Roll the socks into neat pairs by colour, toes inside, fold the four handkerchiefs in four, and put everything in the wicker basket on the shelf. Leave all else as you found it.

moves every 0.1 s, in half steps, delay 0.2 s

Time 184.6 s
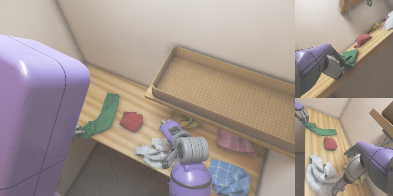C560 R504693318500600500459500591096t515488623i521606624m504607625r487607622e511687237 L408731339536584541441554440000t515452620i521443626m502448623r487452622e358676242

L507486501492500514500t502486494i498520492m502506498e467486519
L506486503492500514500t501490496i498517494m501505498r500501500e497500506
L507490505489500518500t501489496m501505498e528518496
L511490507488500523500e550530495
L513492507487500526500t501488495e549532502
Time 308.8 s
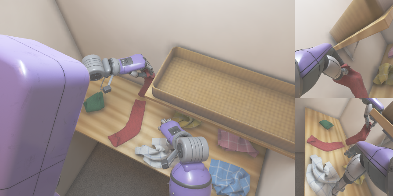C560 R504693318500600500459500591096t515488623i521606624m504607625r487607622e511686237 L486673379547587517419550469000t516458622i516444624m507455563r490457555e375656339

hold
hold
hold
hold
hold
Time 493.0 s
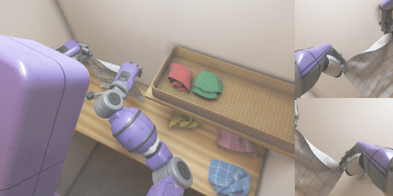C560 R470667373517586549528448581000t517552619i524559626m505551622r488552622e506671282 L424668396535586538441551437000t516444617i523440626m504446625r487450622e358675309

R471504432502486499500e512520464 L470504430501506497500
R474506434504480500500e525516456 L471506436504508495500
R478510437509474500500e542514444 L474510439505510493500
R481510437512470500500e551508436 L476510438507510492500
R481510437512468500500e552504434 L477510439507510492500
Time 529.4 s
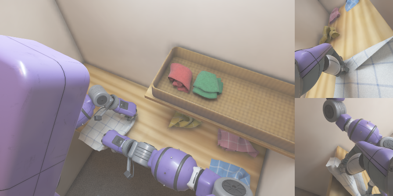C560 R443712322466592521421460547000t516544624i522554627m504547624r488547622e540654266 L460730359495600507400494507000t514443619i522454624m504454625r487453621e382681315

R482492508496496493500 L483502514
R482492508496498493500 L482502517500504500500
R480494509495498491500 L480502518500506500500
R477496508495496491500 L480502518500506500500
R475496509495496491500 L479502516500504500500
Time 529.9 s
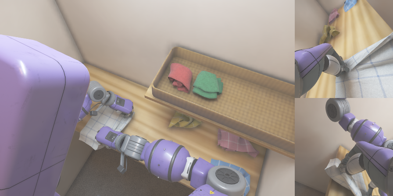C560 R439711323471594517418466546000t516544624i522554627m504547624r488547622e537652272 L456730362496600506401495511000t514443619i522454624m504454625r487453621e380680316

R475496509495498491500 L480502518501504502500
R475496509495498491500 L480502518501504502500
R475496509496496493500 L480502518500504500500
R485498506 L488502511
R494500501499500498500 L494502506500502500500
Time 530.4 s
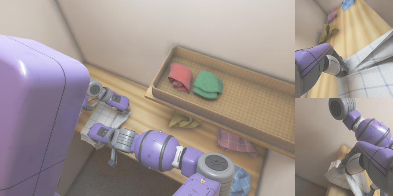C560 R433710326477597512415474545000t516544624i522554627m504547624r488547622e532651280 L452730366495600506401494515000t514443619i522454624m504454625r487453621e379678319

hold
hold
hold
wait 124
L496490500496496498500t506477484i496520488m502511493r500499500
L491478500493492495500t504491495i498510495m501504497r500497500
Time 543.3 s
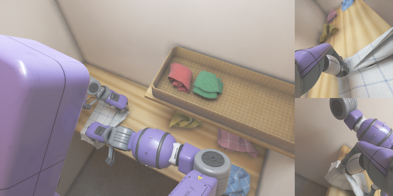C560 R432710326479597511414476545000t516544624i522554627m504547624r488547622e530650282 L450730367496600506402495516000t514443619i521455624m504454625r487453621e378677319

L489470501492490493500t502513504i500494501m500492501r500492500
R503500501 L487470501492490493500t502515506i500493502m500494501r500494500
R512504500501504502500 L472474495495486491500t501521505i501489501m500490501r500491500
R522510499503510505500 L456480491500482491500t501517505i500493502m500495501r500498500
R527512494504512507500 L446486487500480491500t500523505i501488503m500489502r500494500
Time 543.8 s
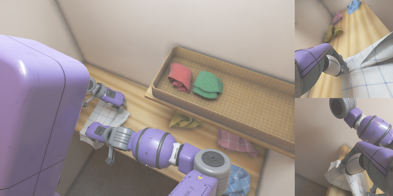C560 R433710326478597512415475546000t516544624i522554627m504547624r488547622e530650282 L447724367501600500400501508000t514444619i522452624m503451624r487446621e373677318

R528512493506512506500 L446486487500478491500t500520506i502491504m500493502r500499500
R530510497506512506500 L446486487501478490500t499525505i502485504m500488502r500493500
R530512497503512505500 L447486488501480490500t499521506i502488505m500492503r500499500
R529512495503512505500 L447486488500480488500t498526505i503483505m499487503r500494500
R529512495504512507500 L446486487500480491500t498522506i503485505m499490504r500500501
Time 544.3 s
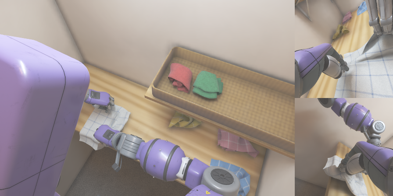C560 R439713325475595517421470553000t516544624i522554627m504547624r488547622e534656272 L435720364508600502401509491000t514446616i522453623m504449622r487440621e360677310

R529512495506512506500 L450492480501480493500t497528506i504481505m499486504r500494500
R529510495505512504500 L454498475502480492500t498520505i504484505m499493503r500501500
R531510494504512502500 L455502473502480492500t500511501i500489502m501493501r500495500e464496433
R534510495502514503500 L452502472502478495500t501501501i498498500m501499500r501500500e471496432
R534510495502514503500 L455502473502478495500t501506502i498493500m501494500r500494500
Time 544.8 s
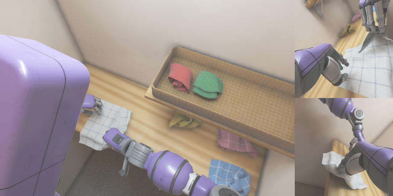C560 R447715324473593523428464560000t516544624i522554627m504547624r488547622e537661260 L422718360516599505405517474019t511470621i526435629m502437626r487436621e348674297

R530510497505512504500 L456502472503480494500t501500501i498501498m500500499r500499500
R530510497505512504500 L455500473502480492500t502505501i499492499m500494499r500494500
R529510495504512502500 L457502474502482495500t502507501i499493497m500493500r500493500
R519506496 L472502484501488497500t501507501i499492498
Lt501504501
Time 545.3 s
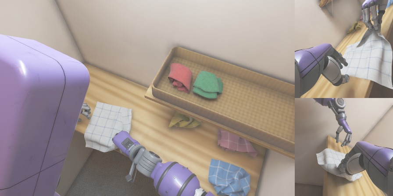C560 R455718323472592529437460566000t516544624i522554627m504546624r488547622e539664249 L411718353521597511413523457029t513475623i523431628m503432625r488431622e341672279

R501500502
L501500502500500500500t501500501i499500499
hold
hold
hold
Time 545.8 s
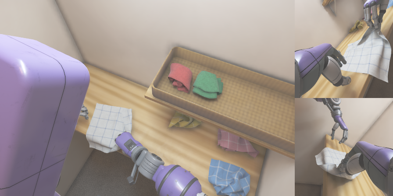C560 R457718323473592530438460567000t516544624i522554627m504546624r488547622e539664246 L408718351521597512415524454040t515481624i521426626m503426626r488425622e339671274

hold
L522512494497500506500t500499500i500501500r500501500
L543524487493500511500i500499500m501501499
L556530482492500514500i500501500
L554528481493500516500
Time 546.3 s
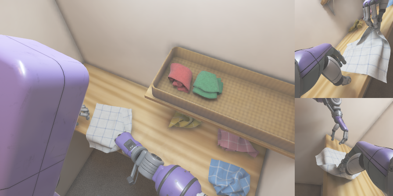C560 R457718323473592530438460567000t516544624i522554627m504546624r488547622e539664246 L412721350517598509414520453039t515480624i521426625m504426626r488426622e342673275

L542524485493500513500
L529520490495500507500
L522518494497500506500
L522518494497500506500
L514514497
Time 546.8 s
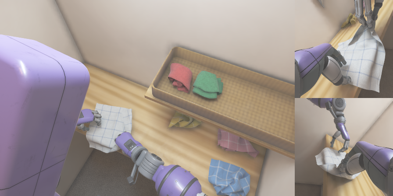C560 R457718323473592530438460567000t516544624i522554627m504546624r488547622e539664246 L422727347508600504413509452038t515480624i521427625m504427625r488426622e350679278

L506510499
L503508501
L503508501
L502504508
L502502512e508506507
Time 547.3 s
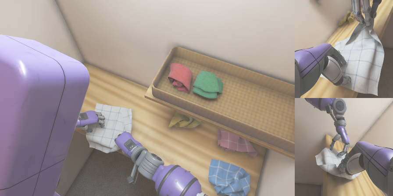C560 R457718323473592530438460567000t516544624i522554627m504546624r488547622e539664246 L424730346506600503412507452038t515480624i521427625m504427625r488426622e352681278

L503502517t500499500e510506510
L504502519
L504502523
L502500524
L502500529
